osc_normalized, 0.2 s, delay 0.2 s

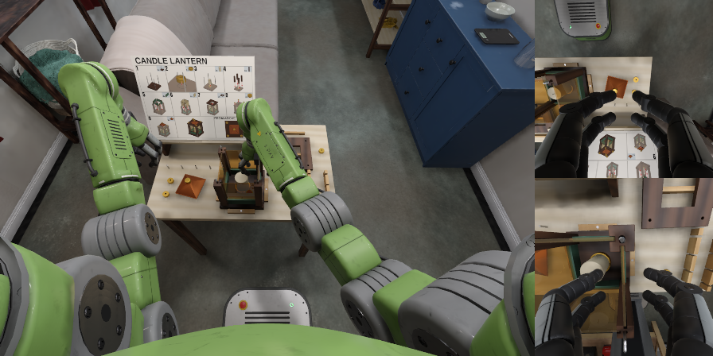R 540 30 966, 1 -1 -100, -2 -100 1, 56, tips 18 -36 146, 18 36 147, -18 36 146, -18 -36 146. L 493 349 1097, 0 0 -100, 5 100 0, 21, tips 18 19 147, 18 -18 146, -18 -19 147, -18 19 147. Base. Camera 101 1 1659, 50 0 -87, 0 -100 0

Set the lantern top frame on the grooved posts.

[0.001, -0.006, 0.123, -0.002, 0.002, -0.028, 0.10, 0.000, 0.000, 0.000, 0.000, 0.000, 0.000, 0.000, 0.000, 0.000, 0.000, 0.000, 0.000, 0.000, 0.000, 0.000, 0.000, 0.000, 0.000, 0.66, 0.000, 0.000, 0.000, 0.000, 0.000, 0.000, 0.000, 0.000, 0.000, 0.000, 0.000, 0.000, 0.000, 0.000, 0.000]
